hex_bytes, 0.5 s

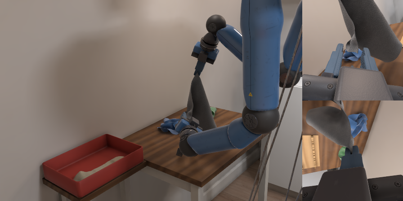R 175 382 1424, -27 91 32, -88 -37 29, 2. L 121 543 1313, 7 -3 100, 82 57 -4, 38. Base. Camera 702, -2 33 94, 100 5 0

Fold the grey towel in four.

800800800800800800FFF7F47F789F800800800995800800800
